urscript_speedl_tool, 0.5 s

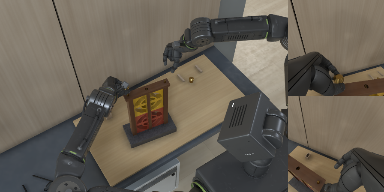R 41 954 832, -25 90 -36, -45 22 87, 24, tips 13 15 104, 13 65 105, 5 37 63, -8 34 56, -18 33 50. L -113 970 753, 56 75 35, 54 0 -84, 9, tips 13 -24 104, 13 -54 105, 6 -38 53, -8 -36 47, -18 -35 43. Base. Camera 1304, -4 80 59, 100 5 0

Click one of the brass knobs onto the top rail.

speedl(in_tool([0.000, 0.000, 0.000, 0.00, 0.00, 0.00]), a=5) # right
rq_move(180) # right
set_thumb([0.000, 0.000, 0.000]) # right
set_index([0.000, 0.000, 0.000]) # right
set_middle([0.000, 0.000, 0.000]) # right
set_ring([0.000, 0.000, 0.000]) # right
set_little([0.000, 0.000, 0.000]) # right
speedl(in_tool([0.000, 0.003, 0.002, 0.01, -0.05, 0.01]), a=5) # left
rq_move(255) # left
set_thumb([0.000, 0.000, 0.000]) # left
set_index([0.000, 0.000, 0.000]) # left
set_middle([0.000, 0.000, 0.000]) # left
set_ring([0.000, 0.000, 0.000]) # left
set_little([0.000, 0.000, 0.000]) # left
set_base([0.000, 0.000, 0.000])
